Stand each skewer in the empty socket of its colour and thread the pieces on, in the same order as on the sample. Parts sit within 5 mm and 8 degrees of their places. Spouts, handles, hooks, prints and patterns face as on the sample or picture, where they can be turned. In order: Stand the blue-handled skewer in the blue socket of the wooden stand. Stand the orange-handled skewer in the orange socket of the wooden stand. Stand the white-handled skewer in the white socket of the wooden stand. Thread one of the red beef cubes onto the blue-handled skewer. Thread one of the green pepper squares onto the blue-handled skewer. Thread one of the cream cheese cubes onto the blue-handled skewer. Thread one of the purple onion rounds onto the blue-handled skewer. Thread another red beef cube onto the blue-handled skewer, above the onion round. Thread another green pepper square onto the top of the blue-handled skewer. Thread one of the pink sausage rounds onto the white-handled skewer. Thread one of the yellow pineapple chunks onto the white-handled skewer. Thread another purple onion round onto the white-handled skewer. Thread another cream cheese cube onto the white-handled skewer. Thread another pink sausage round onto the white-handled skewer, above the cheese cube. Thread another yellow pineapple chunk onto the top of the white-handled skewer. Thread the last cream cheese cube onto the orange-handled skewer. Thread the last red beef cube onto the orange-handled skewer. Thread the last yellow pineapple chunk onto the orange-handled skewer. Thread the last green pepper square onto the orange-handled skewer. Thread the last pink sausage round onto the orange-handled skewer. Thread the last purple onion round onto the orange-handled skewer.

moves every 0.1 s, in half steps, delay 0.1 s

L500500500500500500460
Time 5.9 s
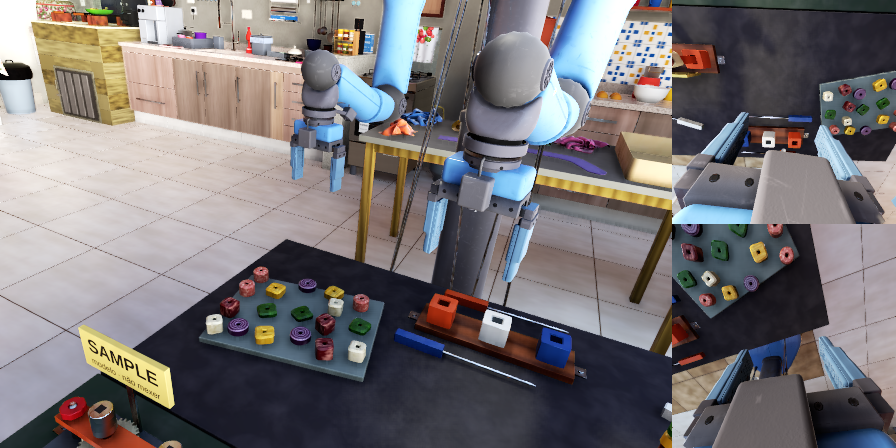C526 R494582470500600500419500558094e535547534 L547568369500600500418500558094e593528432

R495496493498500502500 L498500502500496502460
R486492482495500505500 L497500504502492504460
R471484461489500507500 L493502509505484505500
R454478441481500510500 L492504513505476509462
R445474430478500515500 L488506516507470511500
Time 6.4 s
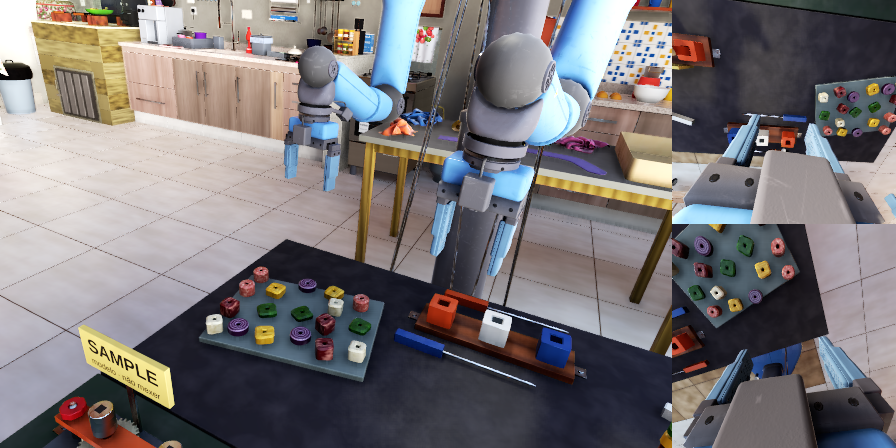C526 R489579464496600494419500558094e534547531 L546568370497600502414496550057e594528432

R440470425478500517500 L486508516510468513500
R437468421476500517500 L486506516510468513500
R437468421476500517500 L488506518511468511500
R439466421476500517500 L488506518511468511500
R439466421474500517500 L486504518511468511500
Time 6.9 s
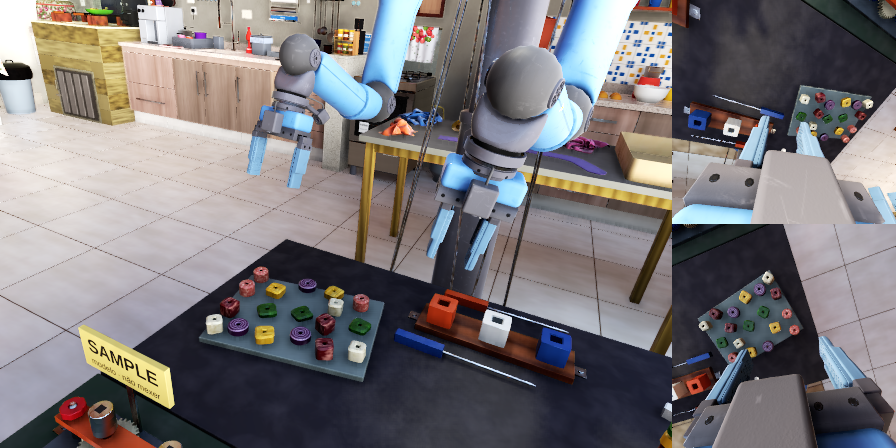C526 R472571443481594473419500558094e527545521 L543570375484598509404483521041e596530434

R440468423476500517500 L486504518513468510500
R442468429478500515500 L488506518515468510500
R452474442479500513500 L488506518515468510500
R469482460485500510500 L486504516515470510500
R483490478 L486504518517470508500
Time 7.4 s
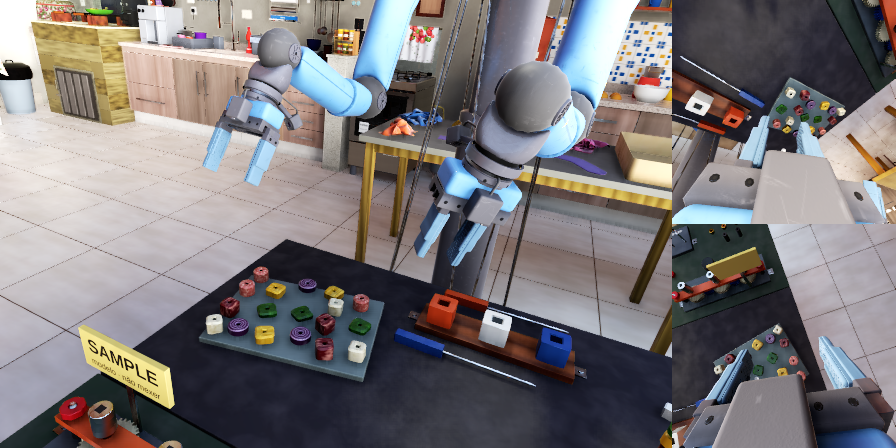C526 R457564424468584455419500558094e520541512 L539572380471595515404473488041e599533436

R495496493496500502500 L488504518517470508500
L488504518517470508500
L488504518519470508500
L486504518521470507500
L486506518521472507500
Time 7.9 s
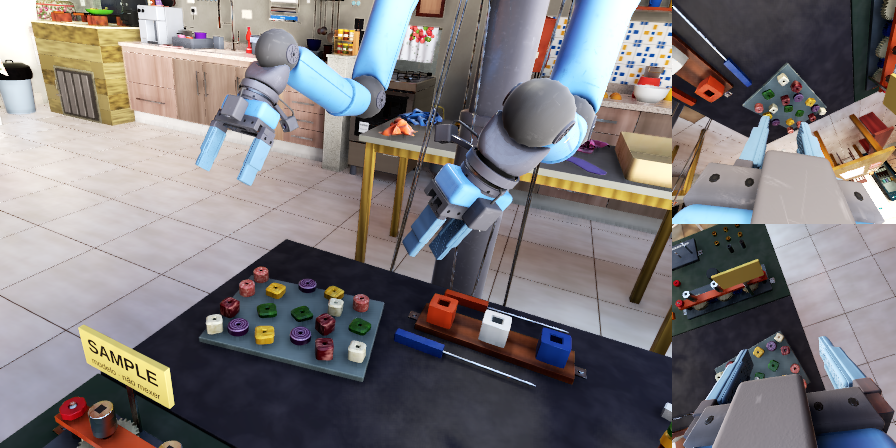C526 R456563422467582453419500558094e519541511 L535573384460589521415472456041e602535438

L488504516521472507500
L488504516521472505500
L488504518523472505500
L488504518523474505500
L488504516523474505500
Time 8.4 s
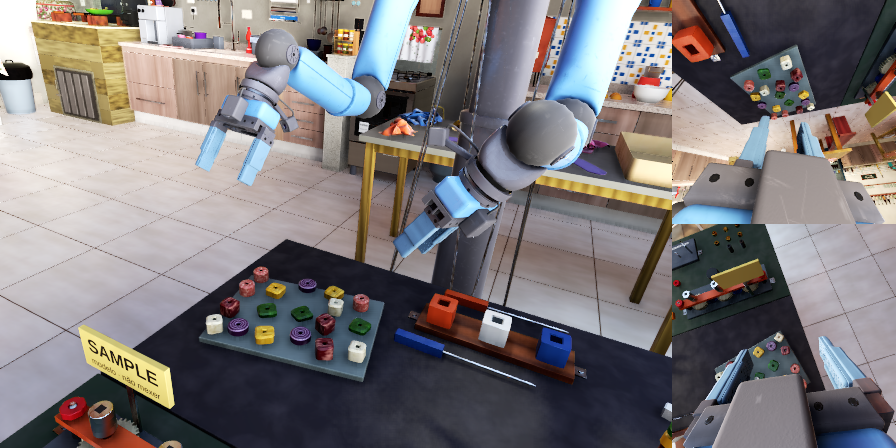C526 R456563422467582453419500558094e519541511 L532574389449582527431480430041e604537440

L486504518525474505500
L488504518525476505500
L490504515525476505500
L492502513521480503500
L493500509514488502500
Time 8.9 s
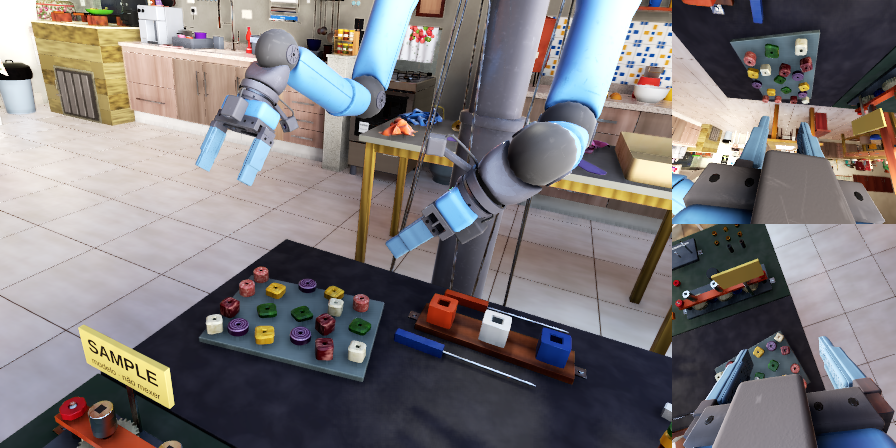C526 R456563422467582453419500558094e519541511 L528576393439573531451496413041e606538443

L495500507508494501500
hold
hold
hold
B496503500
B488509500
